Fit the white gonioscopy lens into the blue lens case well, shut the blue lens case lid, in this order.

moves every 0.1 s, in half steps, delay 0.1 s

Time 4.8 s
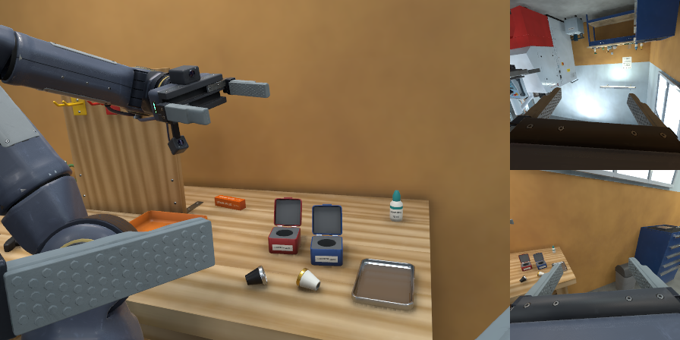C515 R504518278576507564565490424110e390478240 L495514387574507433567482572110e403486371

hold
L504506504502500504500
L512516510508498512500
L519532519511498520500
L525548525515498527491
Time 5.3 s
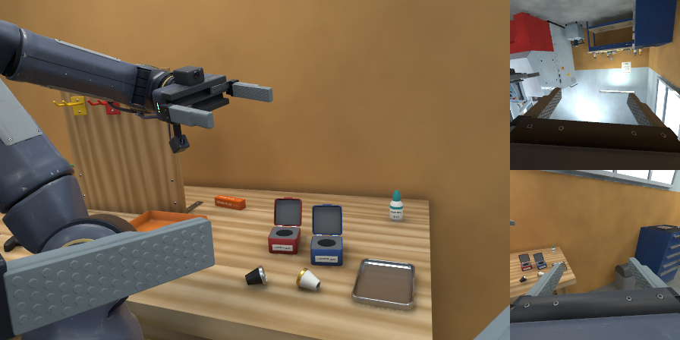C515 R504518278576507564565490424110e390478240 L497518389573516434568484572110e407484371

L527562529517496531500
L523570531517494531485
L523578533517494533500
L523584531519494533484
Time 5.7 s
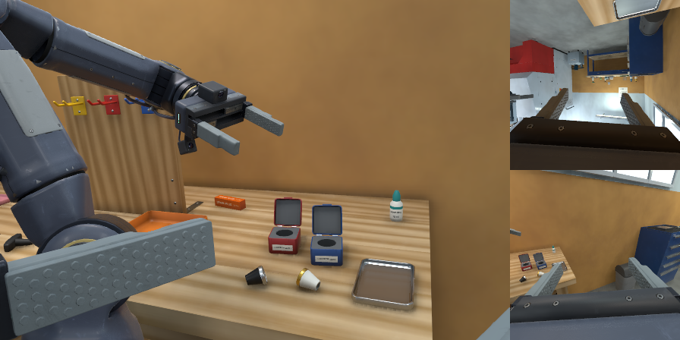C515 R504518278576507564565490424110e390478240 L502530395570537439569490572086e415480373

L521588529519494531500
L519590529519494531484
L521594525519492531500
L521596521519492531497
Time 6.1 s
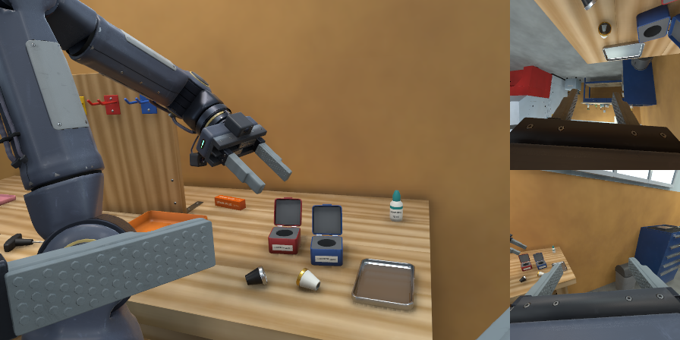C515 R504518278576507564565490424110e390478240 L508552402559563450567497575056e432475378

L519598515519492531500
L520592509519490527500
L516580501517492523500
L512558496511496514500
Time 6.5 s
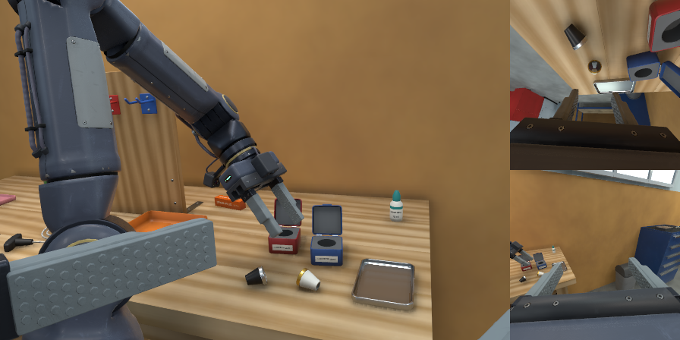C515 R505518278576507564565490424110e390478240 L512571404548578461563500578054e443474381

L506532496506498506500
L502512498
hold
hold
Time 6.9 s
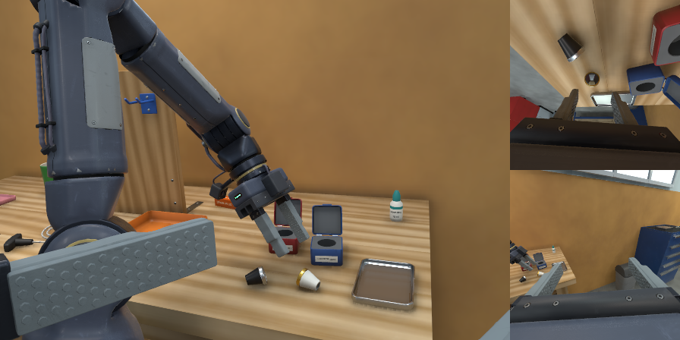C515 R505518278576507564565490424110e390478240 L513577404545582465562500579054e448475383

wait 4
L498514494
L500530490500498500500
L502538488
L504538488500500500497
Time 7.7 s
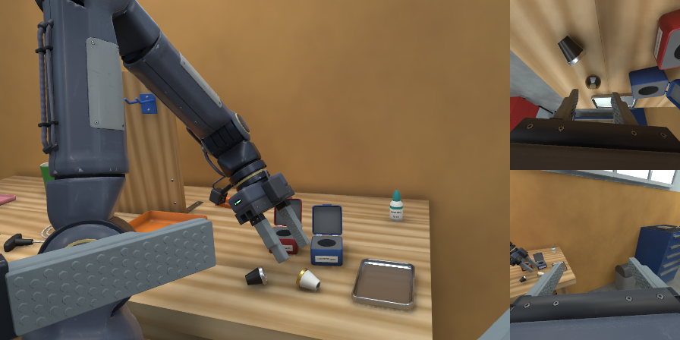C515 R504518278576507564565490424110e390478240 L513580403545582465561500579054e451475383

L506532490
L506528490500500500495
L504522492
L502518496500500500497
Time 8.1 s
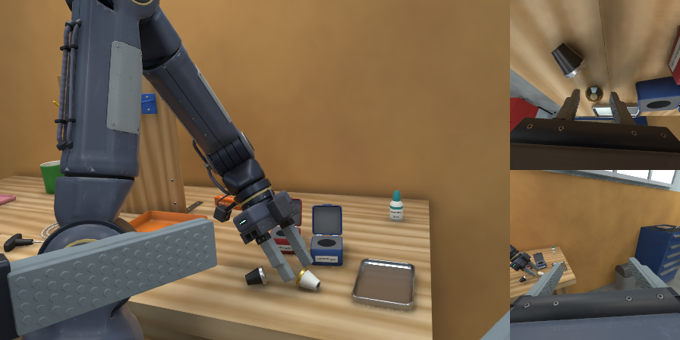C515 R505518278576507564565490424110e390478240 L515587400545582465561500579049e459476385

L500510498
hold
hold
L500498500500500500495
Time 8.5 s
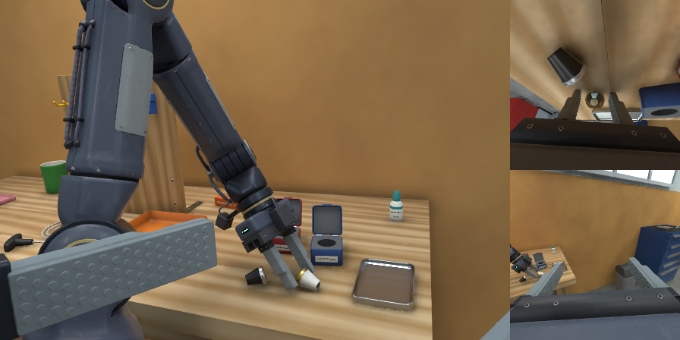C515 R505518278576507564565490424110e390478240 L515590400545582465561500579046e462477386

hold
L500498500500500500495
hold
L498500500500500500495
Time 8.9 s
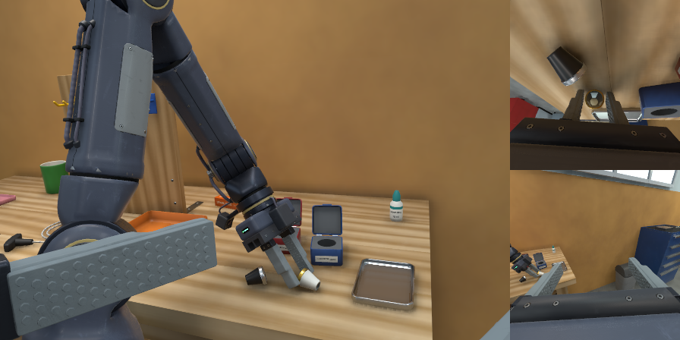C515 R505518278576507564565490424110e390478240 L515590400545582465561500579036e462477386

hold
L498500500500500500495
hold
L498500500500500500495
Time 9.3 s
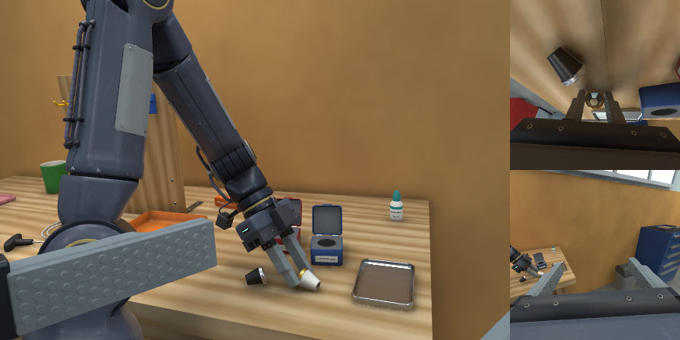C515 R505518278576507564565490424110e391478240 L515590400545582465561500579031e462477386

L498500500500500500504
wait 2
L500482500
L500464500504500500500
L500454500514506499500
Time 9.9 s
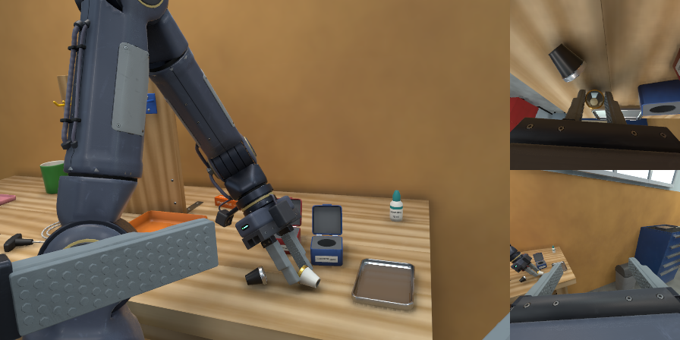C515 R505518278576507564565490424110e391478240 L515588400545582465561500579031e461476386

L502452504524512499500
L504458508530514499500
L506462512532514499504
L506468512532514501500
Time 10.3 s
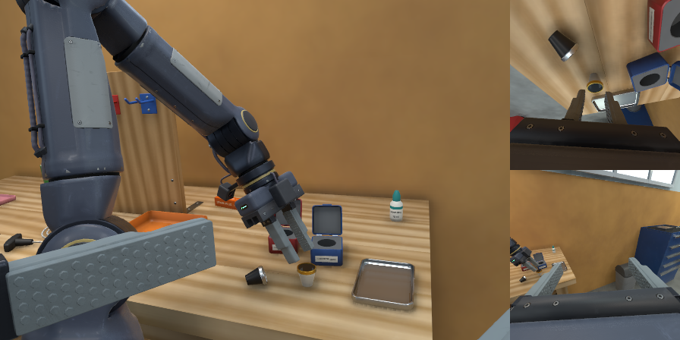C515 R505518278576507564565490424110e391478240 L516578401543587477568485572028e444475382

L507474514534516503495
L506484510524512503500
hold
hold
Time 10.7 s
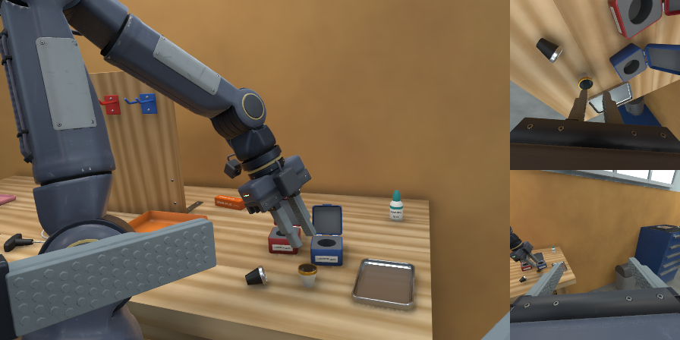C515 R505518278576507564565490424110e391478240 L517574404540591491574473562025e438475379

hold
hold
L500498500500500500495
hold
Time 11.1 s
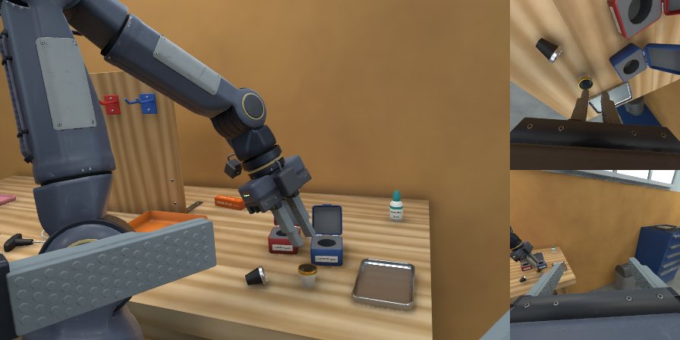C515 R505518278576507564565490424110e390478240 L517574404540591491574474562016e438475379

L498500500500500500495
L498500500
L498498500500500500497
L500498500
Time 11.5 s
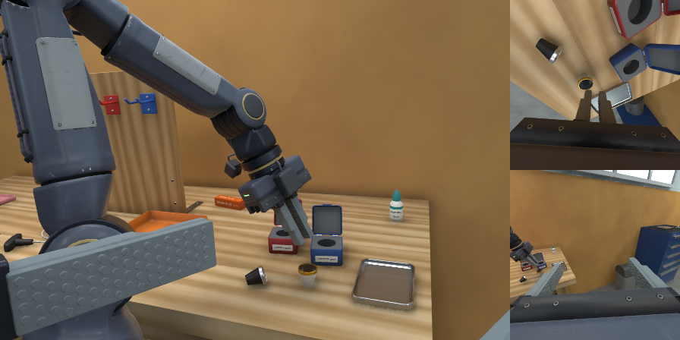C515 R505518278576507564565490424110e390478240 L517574404540591491574474562006e438475379

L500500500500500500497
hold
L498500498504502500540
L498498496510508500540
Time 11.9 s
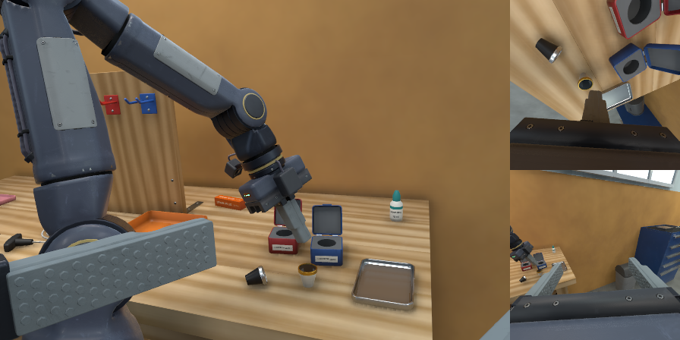C515 R505518278576507564565490424110e390478240 L517574404540591491574474562000e438474379

L498498494516514503540
L498500492522518505540
L500502492524522507540
L500504492526524509532
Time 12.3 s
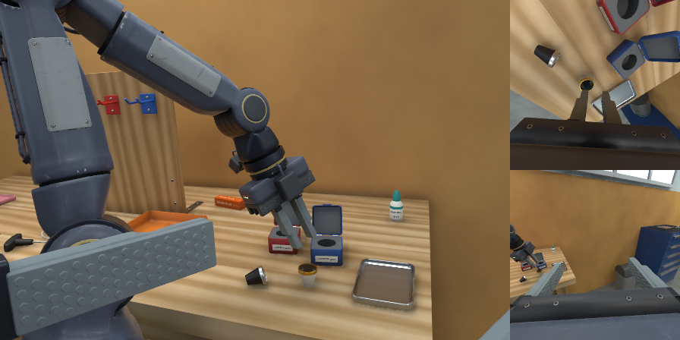C515 R505518278576507564565490424110e390478240 L517574402537593499581468549029e437474378

L500506494528524509500
L498504496526524509500
L498504496524524511500
L500506496523524513500
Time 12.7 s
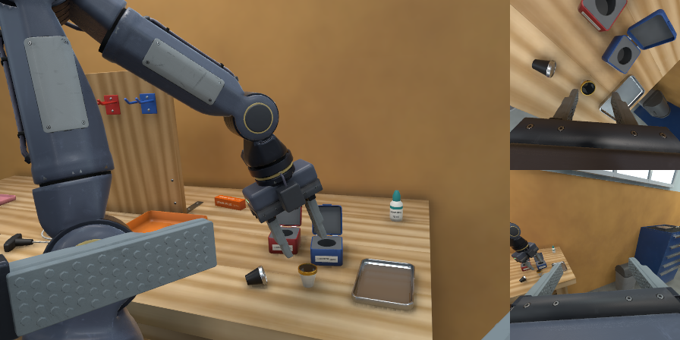C515 R505518278576507564565490424110e390478240 L517575401531594511591467526054e438474377

L500506498525526513500
L500506500523524513500
L500508500523524515500
L500510498523524517500
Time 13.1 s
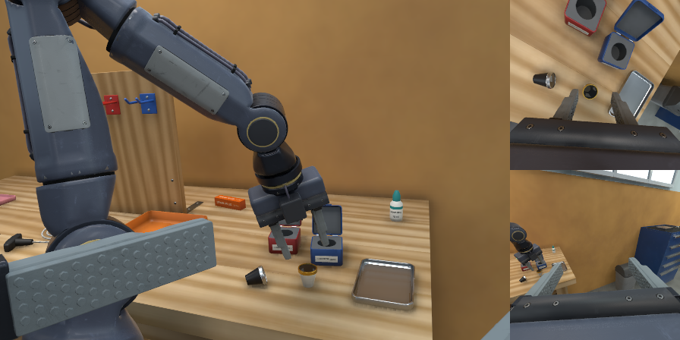C515 R505518278576507564565490424110e390478240 L517577401525594523596474503054e441474377

L500510498523526517500
L500510500521524517500
L500512500519522519500
L500512500519522519500
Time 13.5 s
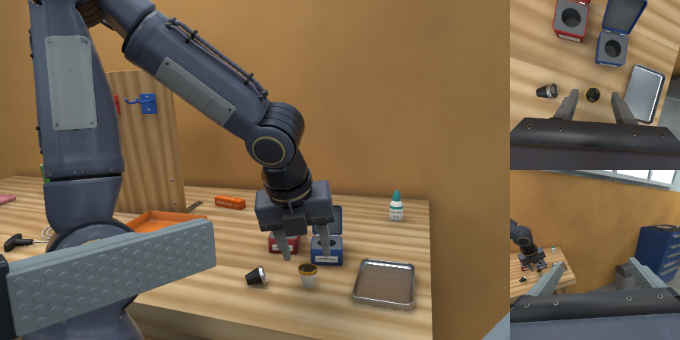C515 R505518278576507564565490424110e390478240 L518579401518592535598488481054e447474379

L500514502515518515496
L500520502508510508500
L500522502504504504495
L500520504
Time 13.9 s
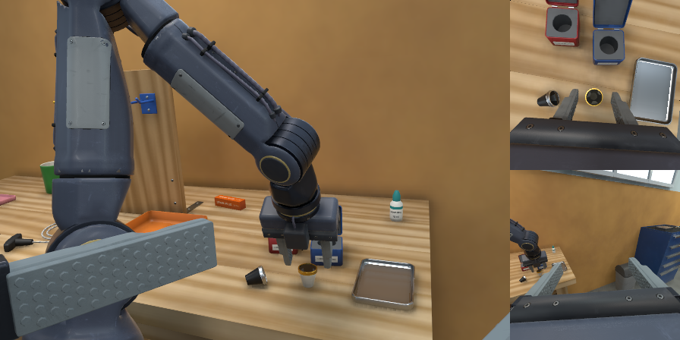C515 R505518278576507564565490424110e390478240 L518583401514590542595499470054e454475383

L498516502500500500494
hold
L498500500
L500498500500500500495
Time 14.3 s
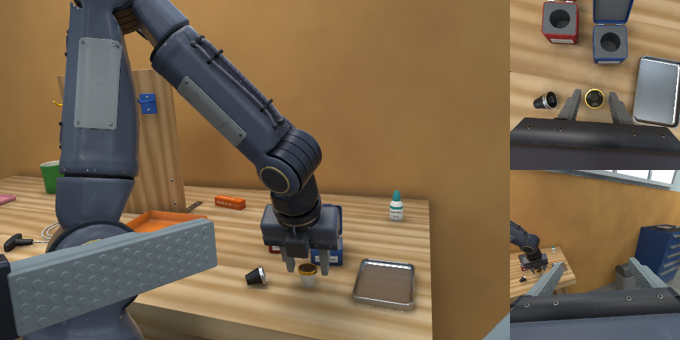C515 R505518278576507564565490424110e390478240 L518586401513590542595500470046e458476385

hold
L498500500500500500495
hold
L498498500500500500495
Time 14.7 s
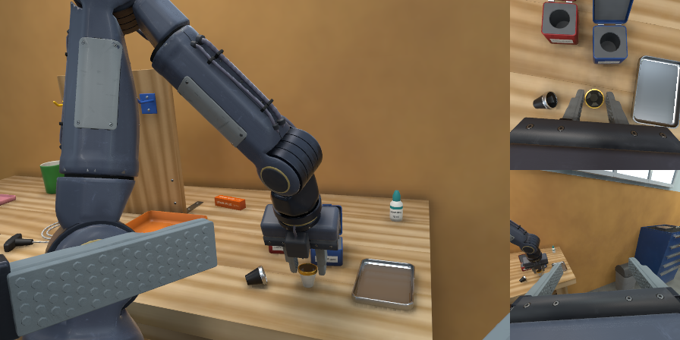C515 R505518278576507564565490424110e390478240 L518586401513590542595500470036e458476385

hold
L500498500500500500495
hold
L498500500500500500495
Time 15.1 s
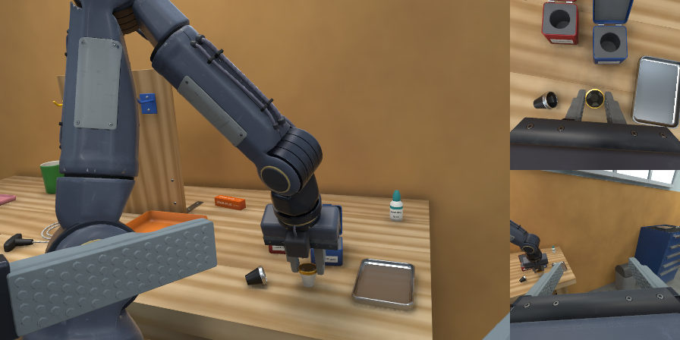C515 R505518278576507564565490424110e391478240 L518586401513590542595500470031e458476385

L498500500500500500504
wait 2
L500478502
L500458504500502500500
L506438512500504498500
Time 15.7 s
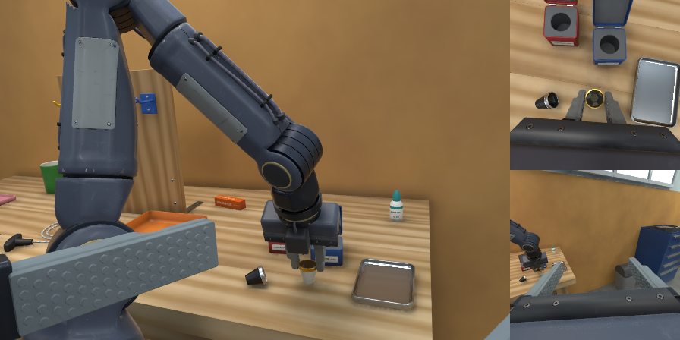C515 R505518278576507564565490424110e390478240 L518583402513590542595500470031e457475384

L513430527500506500500
L524446547500508500500
L533470565500510500500
L537494574500510500500
